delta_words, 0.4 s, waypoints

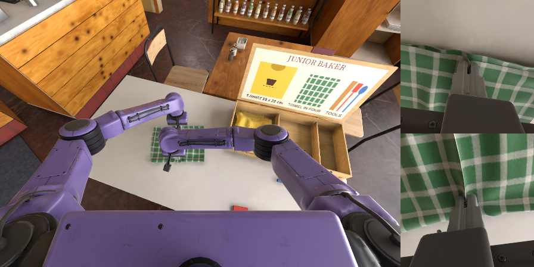R -111 711 277, 0 100 7, 100 0 0, 2. L -110 712 434, 0 100 0, 100 0 0, 2. Base. Head 0 60. Camera 729, 0 87 50, 100 0 0

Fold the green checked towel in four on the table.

R up 29 open 2 L up 30 tipaway 0 close 2 B500500500 E500499
